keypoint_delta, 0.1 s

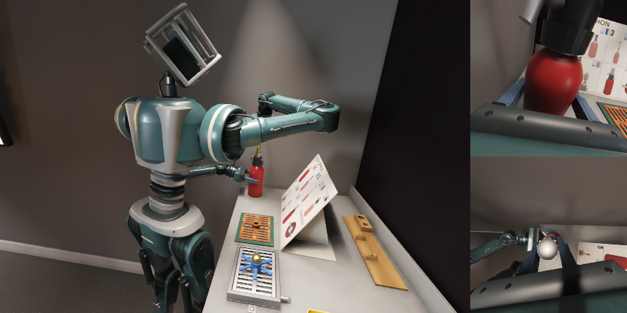R 133 238 1061, -3 88 47, 100 -1 9, 33. L 137 474 1073, 97 18 -18, -18 0 -98, 83. Base. Camera 573, 1 31 95, 100 -4 0

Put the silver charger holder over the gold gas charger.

R499509510507500501492500500 L500500500502500509498500490 B500500500
